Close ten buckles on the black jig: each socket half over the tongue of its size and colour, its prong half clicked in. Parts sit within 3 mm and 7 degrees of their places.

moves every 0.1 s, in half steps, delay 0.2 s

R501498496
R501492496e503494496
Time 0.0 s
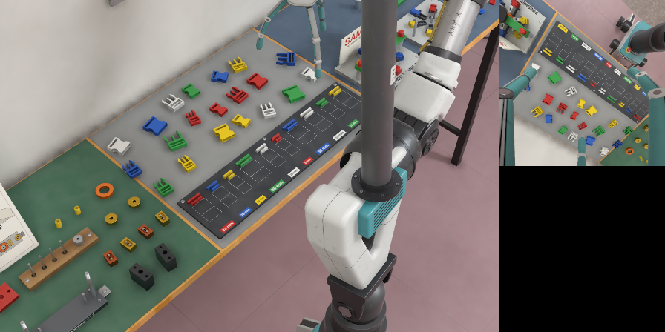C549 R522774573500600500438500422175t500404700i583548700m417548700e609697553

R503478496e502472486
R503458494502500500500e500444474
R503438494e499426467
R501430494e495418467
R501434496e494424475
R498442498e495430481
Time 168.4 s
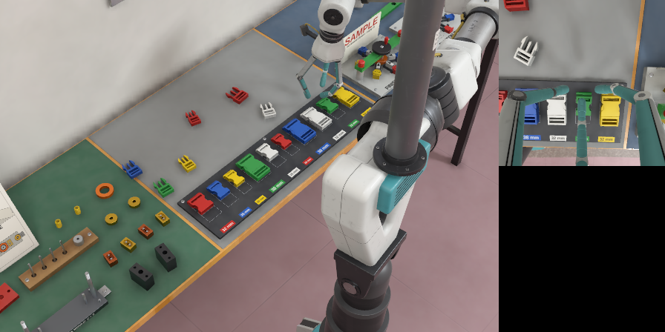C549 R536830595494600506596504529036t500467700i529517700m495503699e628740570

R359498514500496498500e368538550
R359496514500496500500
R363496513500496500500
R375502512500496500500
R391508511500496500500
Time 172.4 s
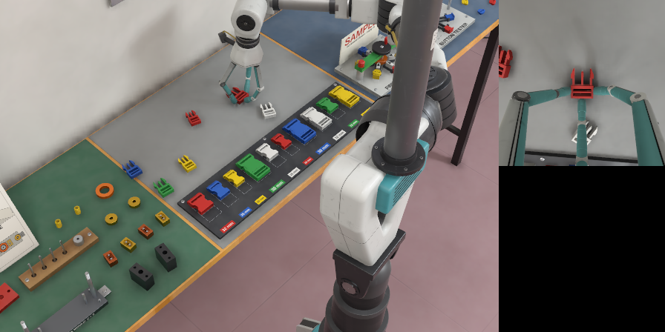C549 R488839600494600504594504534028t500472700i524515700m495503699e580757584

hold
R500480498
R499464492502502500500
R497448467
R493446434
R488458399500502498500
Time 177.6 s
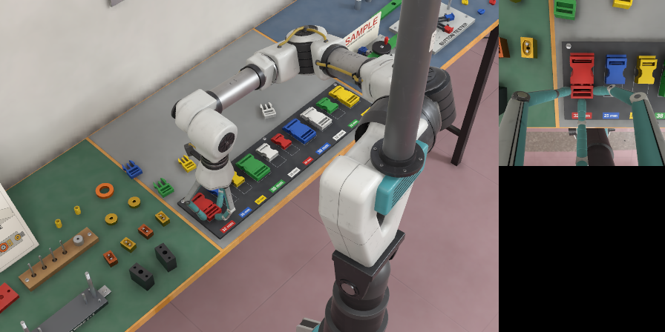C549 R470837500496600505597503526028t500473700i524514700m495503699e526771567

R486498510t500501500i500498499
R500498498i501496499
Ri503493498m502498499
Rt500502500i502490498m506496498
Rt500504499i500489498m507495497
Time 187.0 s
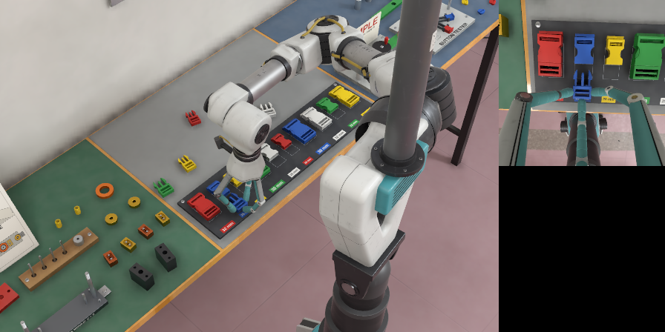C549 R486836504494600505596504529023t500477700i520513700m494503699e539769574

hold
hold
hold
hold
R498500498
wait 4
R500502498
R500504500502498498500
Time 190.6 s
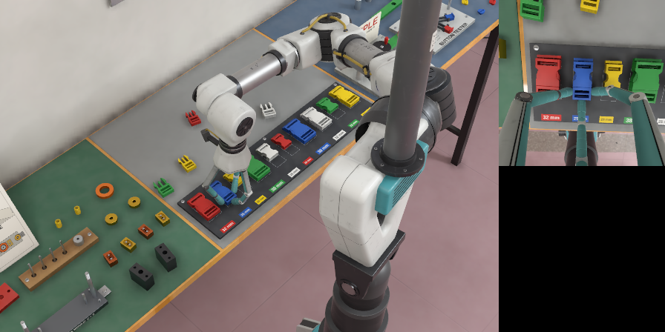C549 R479837511496600505595502530024t500476700i522512699m494503700e540768575

hold
R501500496502500502500
R503500492
hold
R503500492500500500500
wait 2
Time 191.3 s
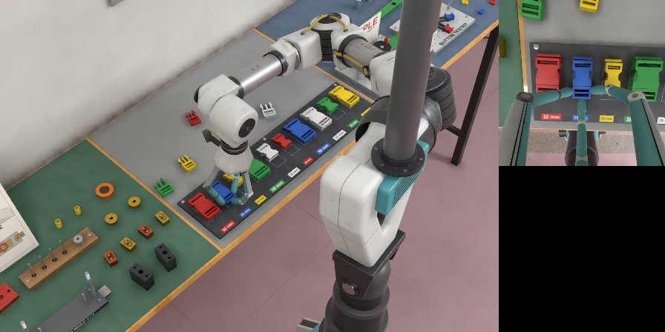C549 R480837511495600506596503529023t500476701i523510700m496502699e540768575

hold
Rt500493500i502501500m497502501
Rt500487500i504502500m495503501
Rt500487499i505503500m493505501
R500498498t500495499i502503500m498502500
Rt500502500i499500500
Rt500505501i497499500m502499501
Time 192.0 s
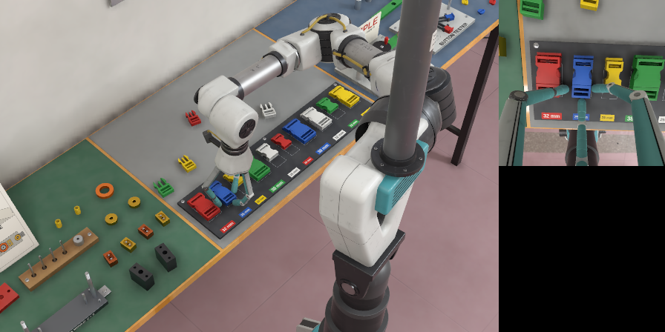C549 R480837510495600505596503529035t500466700i528511700m493504699e540768574

Rt500507502m503498501
Rt500503500m503497500
Rt500499500m503497499
Rt500498499m501499499
Ri500501500m499501500
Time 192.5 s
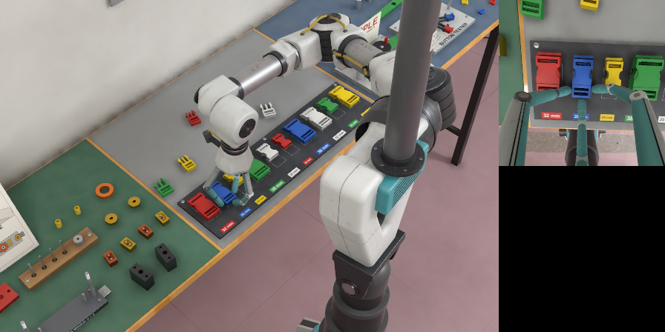C549 R480837510495600505596503529029t500472701i526512700m495503700e540768575

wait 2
R503482494t500501499i499501499
R499466494500502500500i499502499
R472456500500506500500
R438458509500510500500
R404470519500514500500
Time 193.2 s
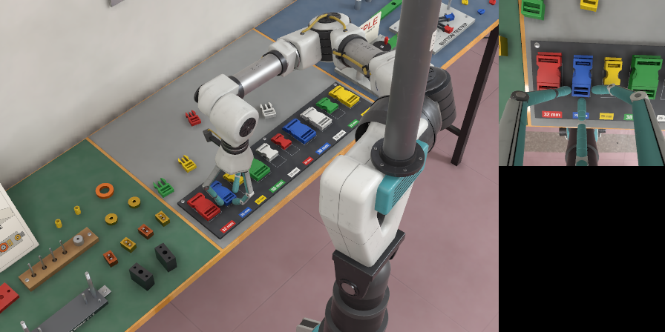C549 R480836510495600505596503529029t500471699i525513700m495503700e540768575

R381482523500514500500
R369492526500514500500
R367498525500514500500
R379504525502514502500
R396508521502514502500
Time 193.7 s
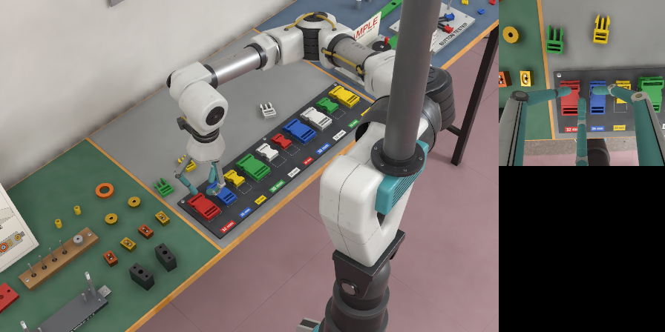C549 R462830514496600505598503521029t500471699i525514699m495503700e529764571

R423516515502512502500
R448518509500510502500
R473516504
hold
hold
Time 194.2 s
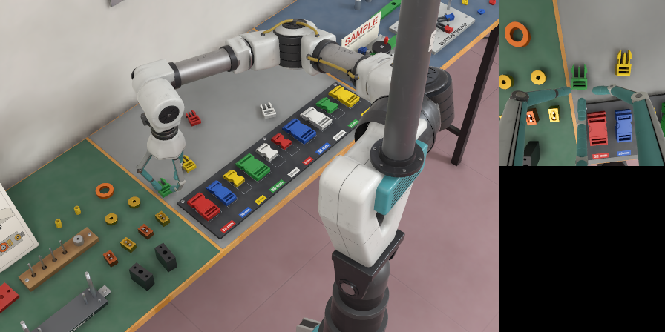C549 R442832518497600506599502512029t500471699i525514699m495503700e518764564

hold
hold
R500506498
R500514498502500502500
R500522498
R500522498
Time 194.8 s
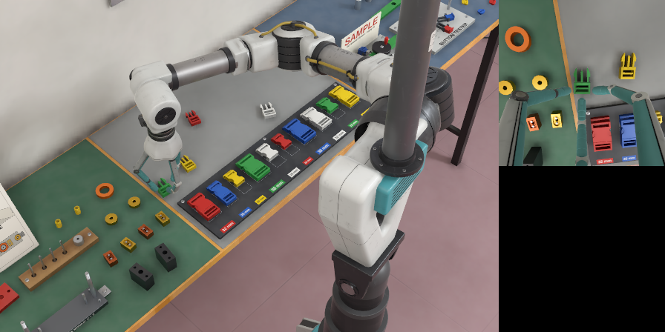C549 R441834518496600505599503511029t500471699i525514699m495503700e518764563

R500520498
R500516498
R501510496
hold
hold
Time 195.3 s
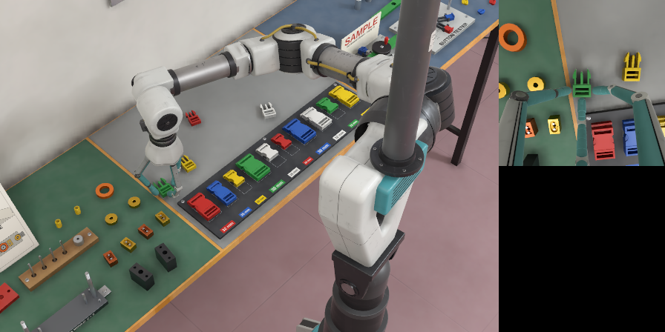C549 R441838519495600506599504511029t500471699i525514699m495503700e519766563

hold
Rt500507500i494497500
hold
hold
Rt500504500i496497500
Rt500506500i494495499
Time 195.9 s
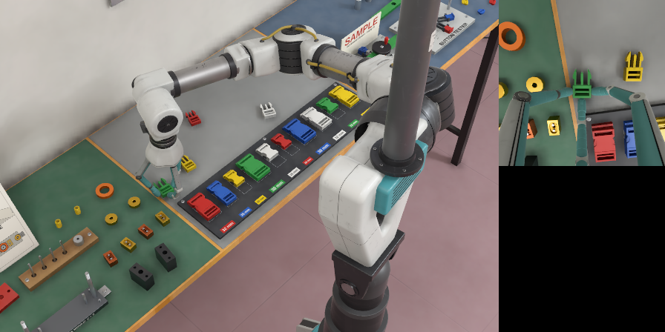C549 R441839518495600506599504511024t500476700i522513700m495503700e519767563

Rt500507500i493492499
Rt500508499i492490498
Rt500508497i491488496
Rt500509496i490487495
hold
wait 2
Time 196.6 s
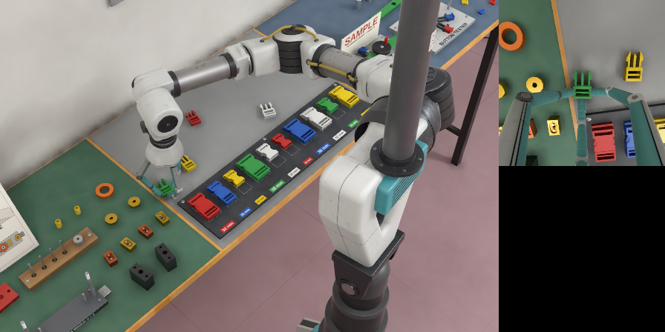C549 R441839518495600506599504511022t500477699i520513700m495503700e519767563

R502482498
R506464501500498500500
R529448512
R557446524500496500500
R589458541500496498500
R612476552500496498500
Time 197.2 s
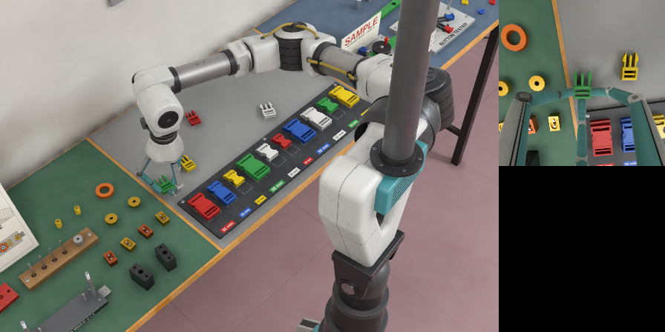C549 R442835519495600506599504512022t500477699i520513700m495503700e519765564

R623490556500496498500
R629496559500496498500
R631496559500494500500
R631496559
R631496559500496498500
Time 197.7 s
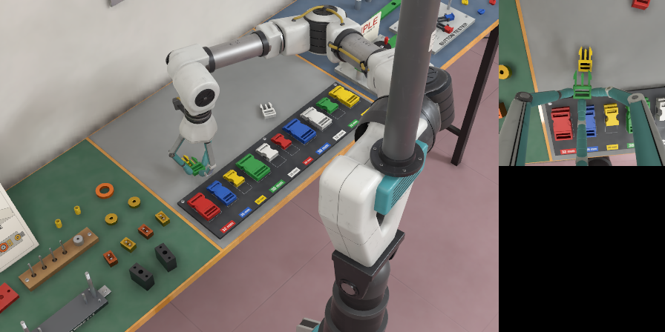C549 R463830529495600506599504514022t500477699i520513700m495503700e539763576

R629498559500496498500
R629498559500494498500
R629498559
R631496557500494498500
R631496557
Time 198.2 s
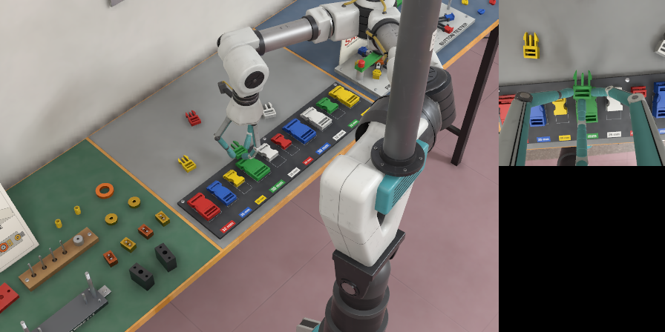C549 R489830542495600506598504518022t500477699i520513700m495503700e569759584

R629496559500496498500
R629498559500496498500
R629496559500496498500
R629496559500494498500
R629496559
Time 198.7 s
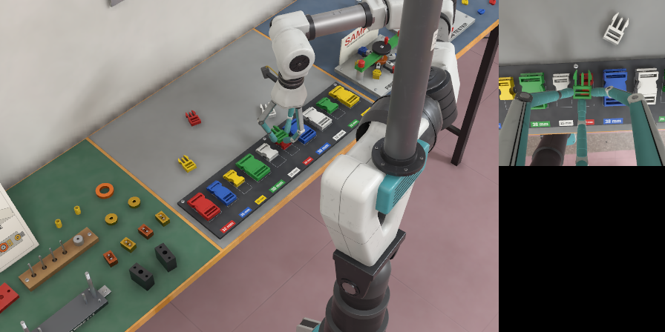C549 R515830555495600506598504521022t500477699i520513700m495503700e602752581

R629496559500496500500
R629496559500496500500
R627498559500496500500e621434406
R614506551500494500500e593442416
R593518542e570460431
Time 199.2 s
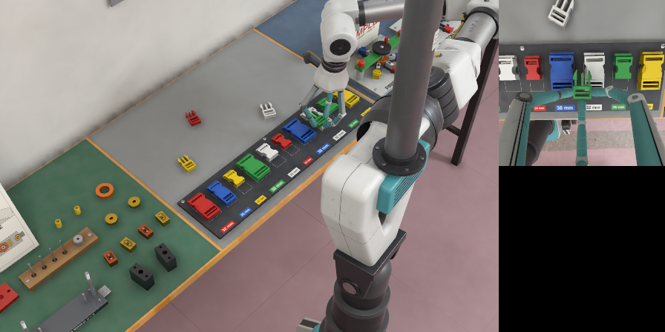C549 R541830568495600505597504524022t500477699i520513700m495503700e631739568

R559528527e538476461
R531534512502498498500
R510526503
hold
hold
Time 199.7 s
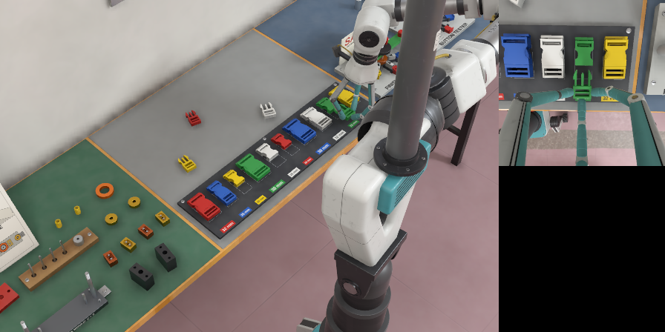C549 R558834576495600505596504527022t500477699i520513700m495503700e644731556

hold
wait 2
R499498496
R497502495500500502500
R496506497
R494508499498500500500
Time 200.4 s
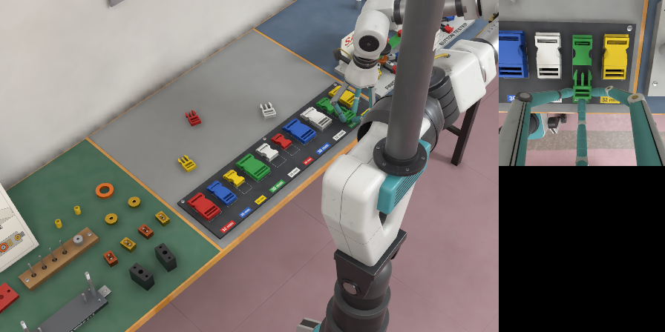C549 R559836576495600506596503527022t500477699i520513700m495503700e644731557

R494506501
R491502505
R489500506
R489498508
R489498508
